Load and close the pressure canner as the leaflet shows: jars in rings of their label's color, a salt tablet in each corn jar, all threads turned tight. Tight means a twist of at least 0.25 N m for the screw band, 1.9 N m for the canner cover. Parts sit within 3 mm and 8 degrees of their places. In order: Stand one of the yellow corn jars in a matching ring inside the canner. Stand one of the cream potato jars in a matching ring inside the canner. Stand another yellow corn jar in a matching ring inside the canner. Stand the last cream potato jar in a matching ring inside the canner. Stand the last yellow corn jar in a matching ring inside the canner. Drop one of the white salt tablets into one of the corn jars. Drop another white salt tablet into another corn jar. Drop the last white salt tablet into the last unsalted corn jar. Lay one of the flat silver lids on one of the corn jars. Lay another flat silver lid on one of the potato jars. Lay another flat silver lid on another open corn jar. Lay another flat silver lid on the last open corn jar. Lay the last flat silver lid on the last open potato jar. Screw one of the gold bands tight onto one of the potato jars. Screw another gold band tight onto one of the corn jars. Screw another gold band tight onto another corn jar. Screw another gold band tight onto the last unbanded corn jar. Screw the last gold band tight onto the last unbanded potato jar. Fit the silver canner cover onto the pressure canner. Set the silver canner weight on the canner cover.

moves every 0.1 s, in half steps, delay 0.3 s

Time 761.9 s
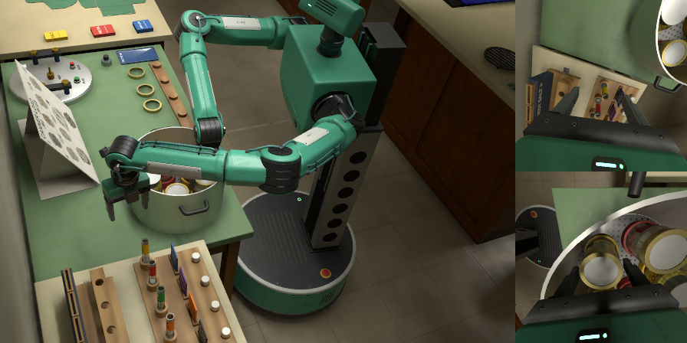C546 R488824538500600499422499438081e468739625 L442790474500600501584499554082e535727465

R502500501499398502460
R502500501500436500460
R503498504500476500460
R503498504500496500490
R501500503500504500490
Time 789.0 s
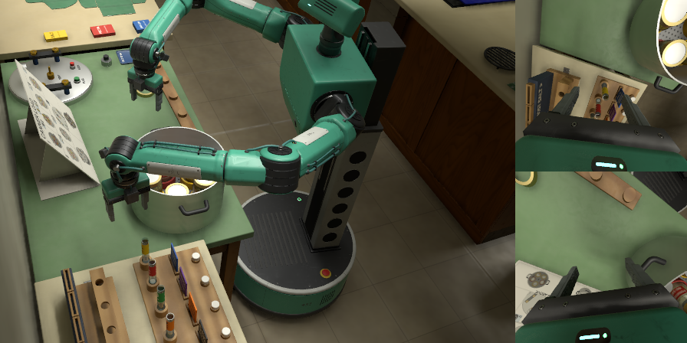C546 R430808610500600499593500464089e463743697 L442790474500600502584499554082e535727465

R481550615500404500500
R480550617500404500500
R481550615500406500500
R481548615500410500500
R480550617500414500500
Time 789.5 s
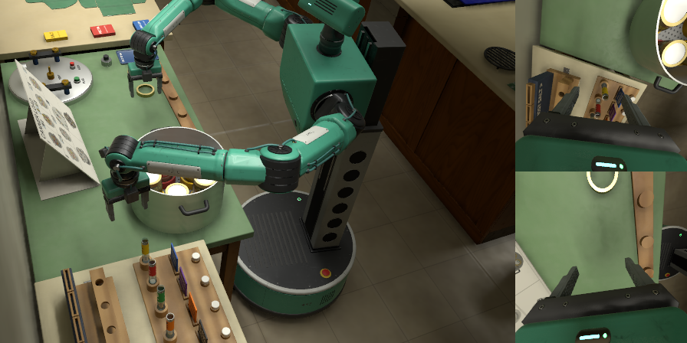C546 R424822642500600499589501546089e473751720 L442790474500600501584499554082e535727465

R481554610500416500500e531514537
R482560604502414501500
R487552574502418501500
R493540543500428500500
R497522516499454502500
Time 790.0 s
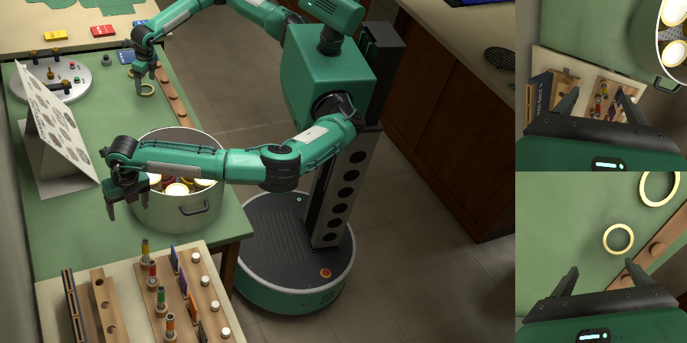C546 R418837673500600499527501596089e484758735 L442790474500600501584499554082e535727465

hold
hold
R503496499
hold
hold
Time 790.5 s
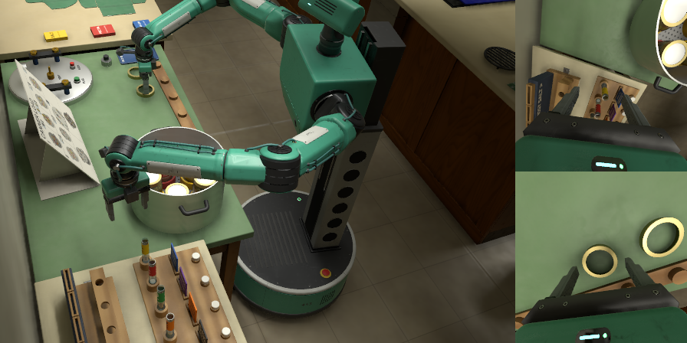C546 R416846684499600500477500597089e487761737 L442790474500600501584499554082e535727465

R504498497
hold
R502496496
hold
hold
hold
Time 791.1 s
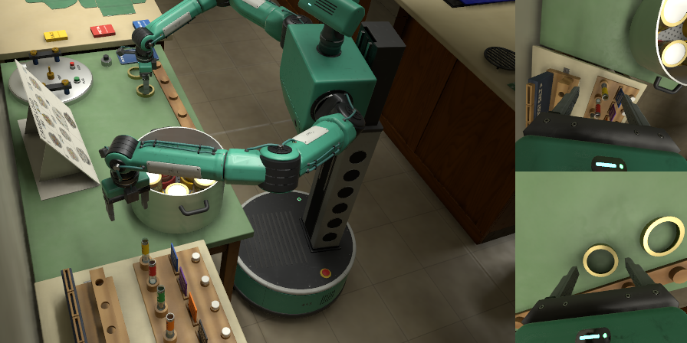C546 R416846683499600500477500597089e487761737 L442790474500600501584499554082e535727465

R500510500
R500524500
R500530500
R502526501
R503516499
